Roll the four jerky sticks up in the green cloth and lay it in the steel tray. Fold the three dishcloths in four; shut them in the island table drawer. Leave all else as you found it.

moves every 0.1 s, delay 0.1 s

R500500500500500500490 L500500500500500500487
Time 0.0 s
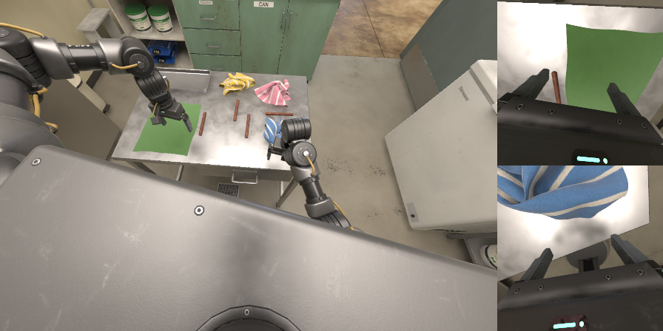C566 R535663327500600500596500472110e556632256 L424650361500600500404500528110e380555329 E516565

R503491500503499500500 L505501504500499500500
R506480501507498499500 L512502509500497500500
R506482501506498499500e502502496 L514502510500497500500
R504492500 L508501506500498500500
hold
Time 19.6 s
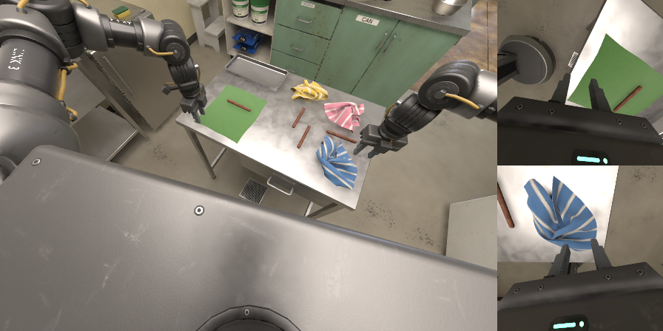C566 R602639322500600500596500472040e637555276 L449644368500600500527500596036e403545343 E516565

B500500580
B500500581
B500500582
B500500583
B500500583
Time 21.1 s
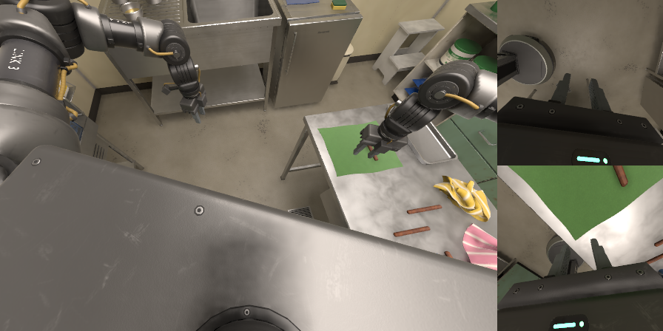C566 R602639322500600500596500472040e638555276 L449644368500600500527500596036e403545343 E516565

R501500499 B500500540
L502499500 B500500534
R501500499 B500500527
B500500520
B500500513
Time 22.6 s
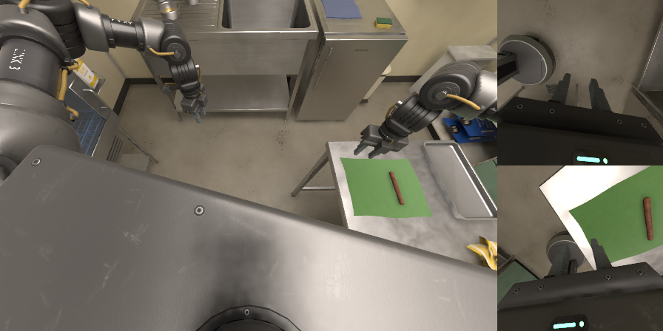C566 R603639322500600500596500472040e638555276 L450643369500600500527500596036e403545344 E516565

B564500499
B566500499
B566500499
L500499499 B566500499
B563500499
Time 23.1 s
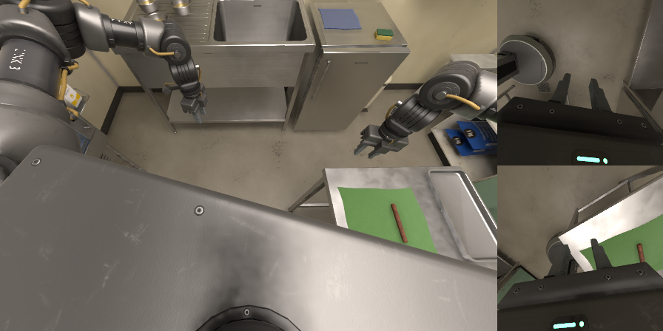C566 R603639321500600500596500472040e638555276 L450644368500600500527500596036e403545343 E516565

B558500500
B552500500
B547500500
B539500500
B530500500
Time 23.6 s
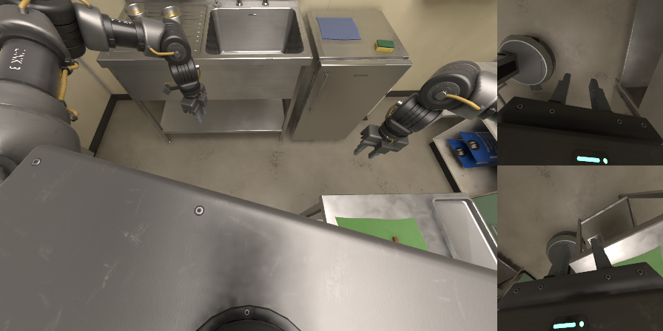C566 R603639321500600500596500472040e637555275 L450644368500600500527500596036e403545342 E516565

B522500499
B512500499
hold
B500500495
B500500487
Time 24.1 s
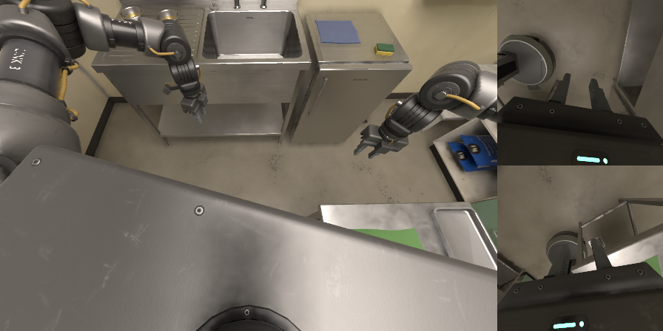C566 R603639321500600500596500472040e638555276 L450644368500600500527500596036e403545343 E516565

B500500478
B500500470
R502501500 L502500501 B500500462
L502499500 B500500456
R501499498 L501499499500501500500 B500500450
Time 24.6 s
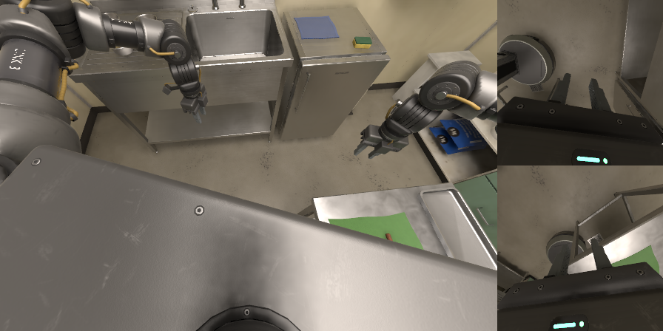C566 R603639321500600500596500472040e638555275 L450644368500600500527500596036e403545343 E516565

B500500443
B500500437
R501501500 L501500500 B500500432
B500500430
B500500425
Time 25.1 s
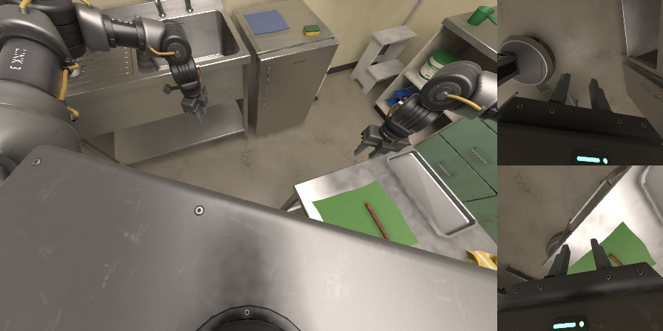C566 R603639321500600500596500472040e638555275 L450644368500600500528500596036e404545343 E516565

L501499499 B500500423
B500500420
B500500420
B500500418
R500499499 B500500418
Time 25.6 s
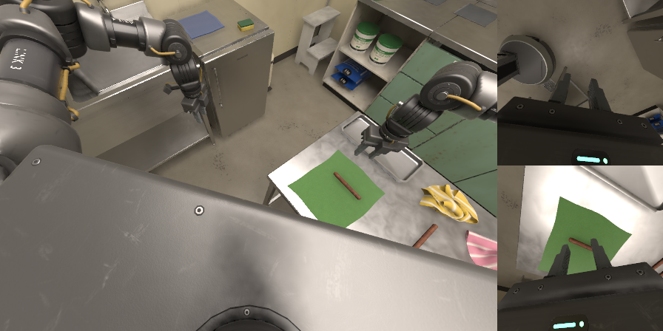C566 R603639321500600500596500472040e638555275 L451644368500600500528500596036e404545343 E516565

B500500420
B500500420
B500500424
B500500426
B500500430
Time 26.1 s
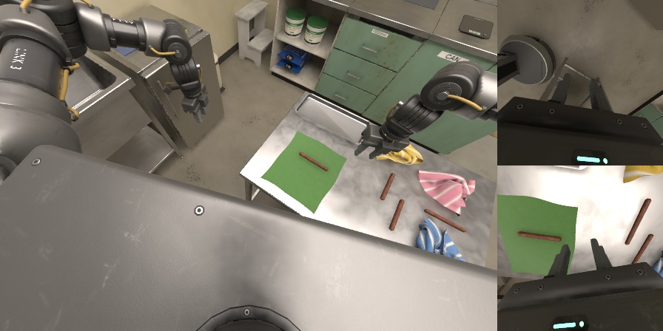C566 R603639321500600500596500472040e638555275 L450644369500600500528500596036e404545343 E516565

L499500500 B500500435
B500500441
R499500500 B500500447
B500500453
B500500459
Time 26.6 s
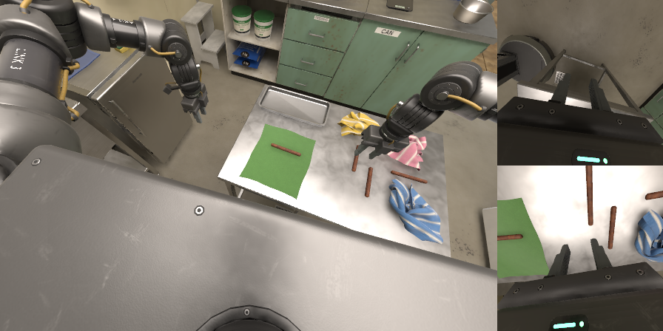C566 R603639321500600500596500472040e638555275 L450644369500600500528500596036e404545343 E516565

L499500499 B500500467
R499500501 B500500475
L498500500 B500500483
R498499501 L498500500 B500500491
L498500500500499500500
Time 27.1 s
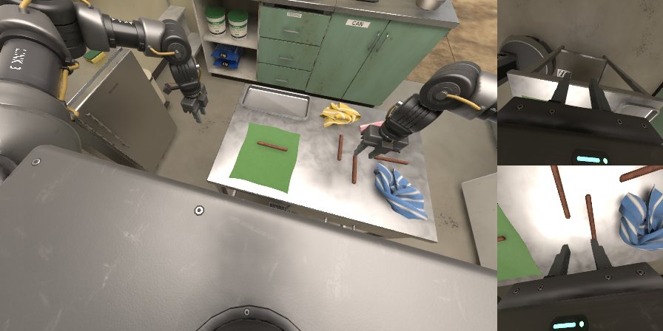C566 R603639322500600500596500472040e637555276 L450644369500600500528500596036e403545343 E516565

hold
hold
hold
hold
E493498
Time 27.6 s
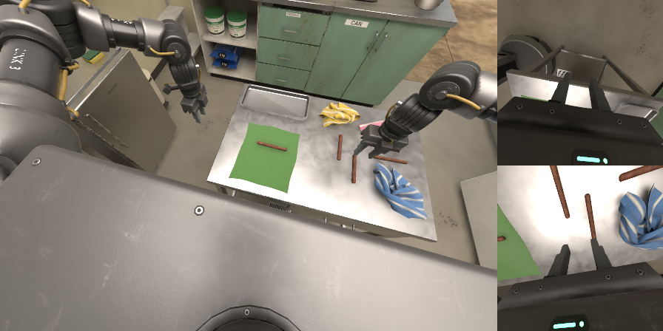C566 R603639322500600500596500472040e638555276 L450644368500600500527500596036e403545343 E516565

E471493
E442487
E420482
E420482
E442487
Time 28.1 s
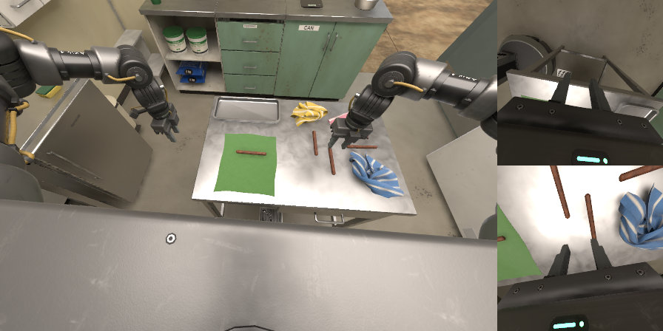C562 R573640346500600500600500501040e619556312 L413645348500600500499500600036e376546310 E499562

hold
hold
hold
hold
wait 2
R506514500500500500497e502500499
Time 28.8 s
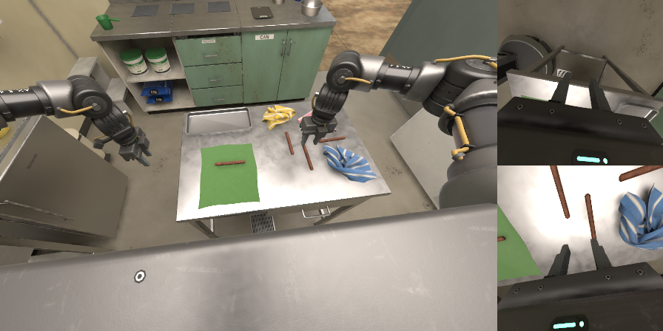C561 R560640353500600500599500512040e610557324 L401645337500600500488500599036e368546296 E493560

R513528500500500500496e505501497
R518536500e507507495
R518535501
R517537500500501500500
R516534500
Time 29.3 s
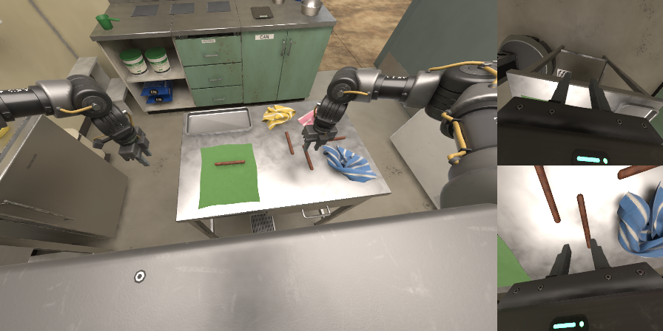C561 R567655353500600500599500512036e612562322 L401645337500600500488500599036e368546296 E493560

R510522500
R504508500501500500497
R500500500501500500497
R500499499500500500497
hold
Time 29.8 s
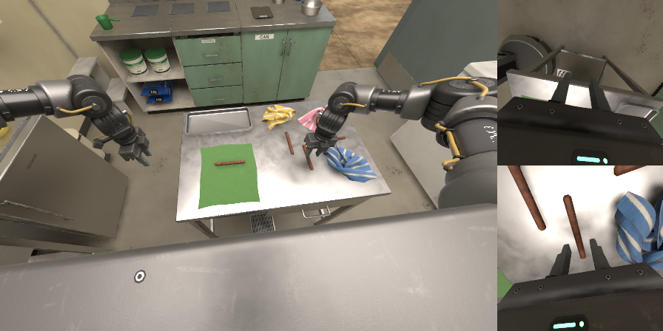C561 R570662353500600500599500511033e613565321 L401645337500600500488500599036e368546296 E493560

hold
hold
R497508506
R494516511
R495520509
R498519505
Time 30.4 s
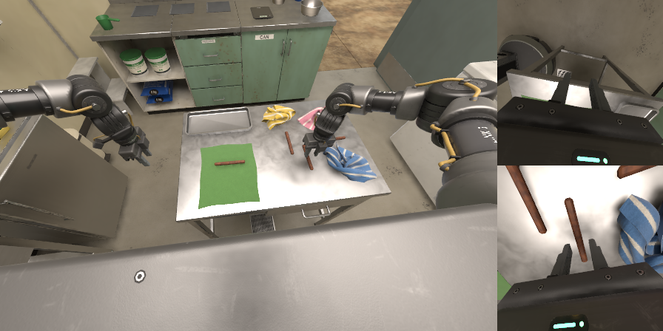C561 R569666356500600500599500511033e609568323 L401645337500600500488500599036e368546296 E493560

R501515501
R500510500501500500500
R500505499
hold
hold
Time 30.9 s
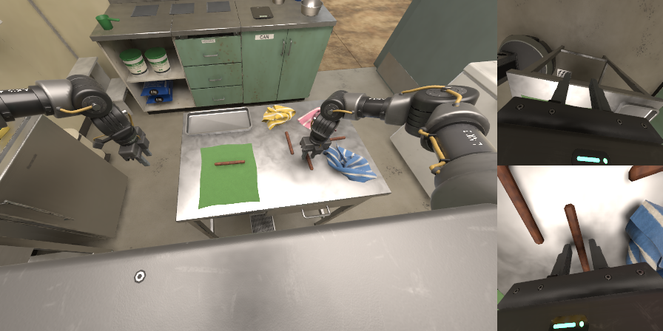C561 R569672357500600500599500511033e608571323 L401645337500600500488500599036e368546296 E493560

R500500500500500500497
hold
hold
R500500500500500500497
hold
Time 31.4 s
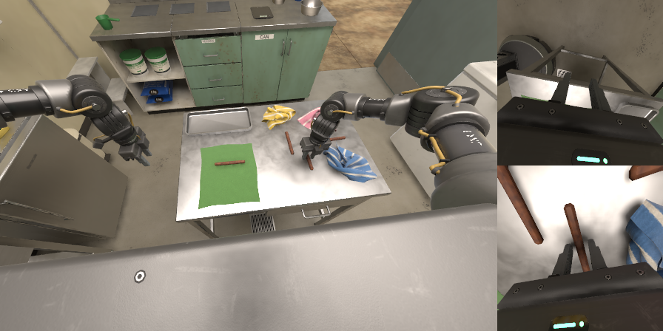C561 R569672356500600500599500511027e608571323 L401645337500600500488500599036e368546296 E493560

R499500500500500500497
hold
R500499500500500500497
hold
R500500500500500500497
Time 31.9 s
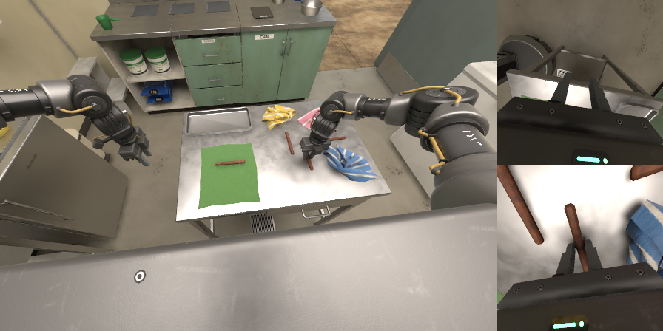C561 R569672357500600500599500511021e608571323 L401645337500600500488500599036e368546296 E493560

hold
R500500499500500500497
hold
R501500500500500500497
R500500500
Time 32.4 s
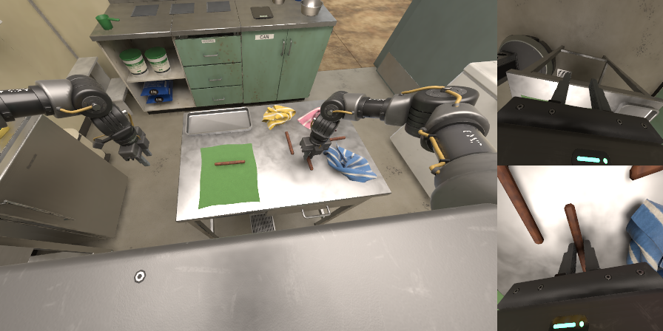C561 R569672356500600500599500511015e608571323 L401645337500600500488500599036e368546296 E493560

hold
hold
hold
R499487500500496500500
R498474500500492500500e505481502
R497471500500491500500e505479502
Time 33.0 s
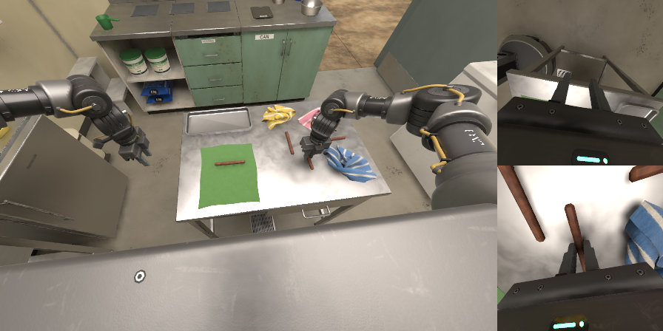C561 R568667356500600500599500516015e609568323 L401645337500600500488500599036e368546296 E493560

R496478499500490500500e501484503
R494486499500488500500
R491492499500486500500
R486496498500485500500
R482497497500484500500
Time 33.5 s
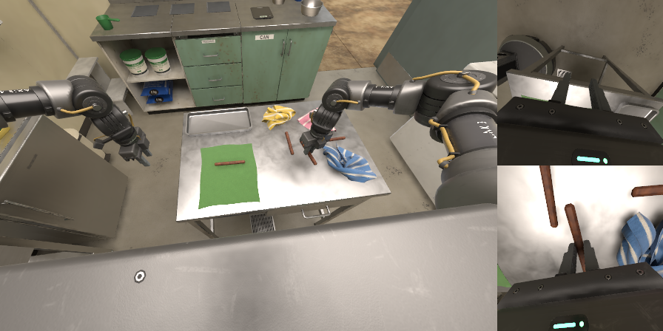C561 R564661356500600500593500537015e608563325 L401646337500600500488500599036e368546296 E493560

R477497496500484500500
R474497496500484500500
R470497496500484500500
R468497496500484500500
R465498496500484500500
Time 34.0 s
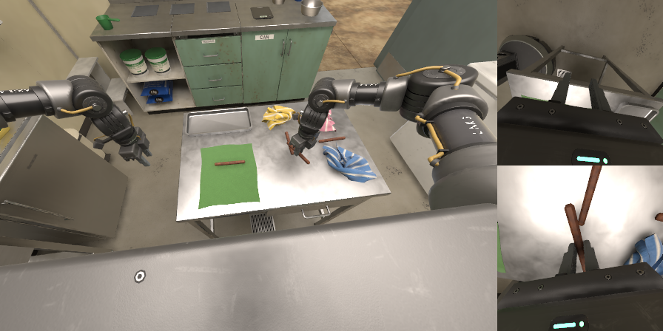C561 R551659354500600500578500562015e599563329 L401645337500600500488500599036e368546296 E493560

R463498495500484500500e471497511
R460498494500483500500
R459498494500484500500
R459498494500484500500
R458498494500484500500
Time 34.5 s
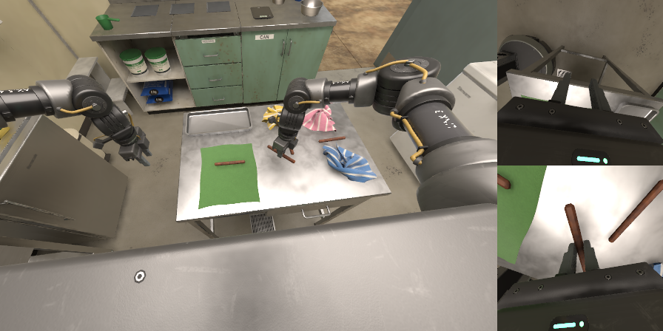C561 R531658352500600500558500582015e582562334 L401645337500600500488500599036e368546296 E493560

R457498494500484500500
R457499494500484500500
R458499494500484500500e460497503
R458499494500484500500e460497501
R459499495500484500500e461497499
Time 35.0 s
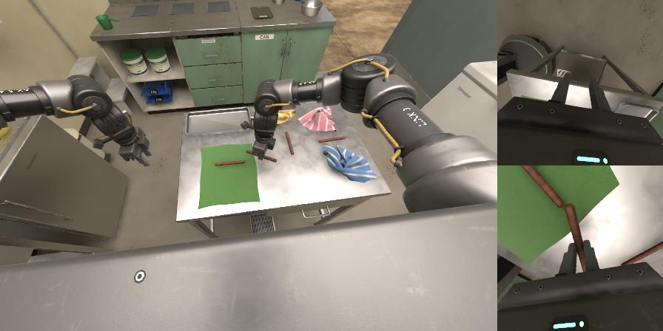C561 R509658349500600500532500595015e562562336 L401645337500600500488500599036e368546296 E493560

R461499494500484500500e460497498
R463499495500484501500
R465500495500485501500
R466505495501486500500
R468511495501487500500
